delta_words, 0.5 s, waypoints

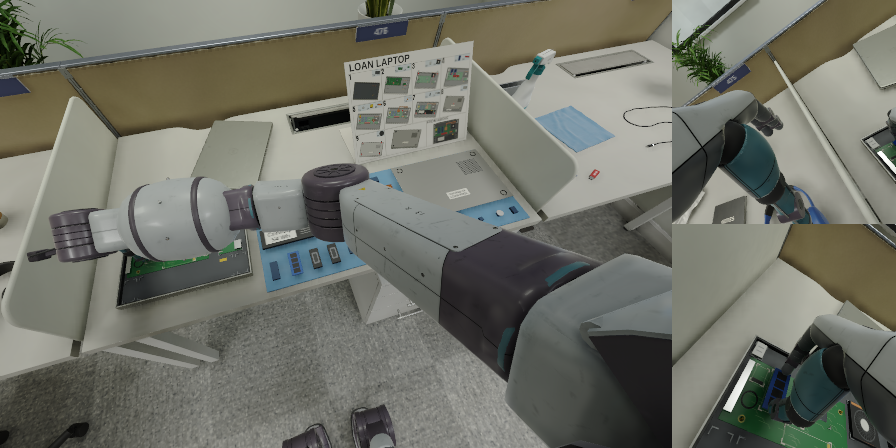R -495 639 339, -5 100 -4, -24 2 97, 26, tips 21 25 153, 22 87 155, 9 55 79. L -706 411 271, 0 100 0, 29 0 -96, 119, tips 21 13 152, 30 -130 154, 6 -130 154. Base. Head -17 58. Camera 1432, 0 85 53, 100 0 0

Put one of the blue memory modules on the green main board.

R down 1 away 1 tipleft 1 close 15t501512498i502489497m500500500 L right 1 up 1 tipaway 0 B500500500
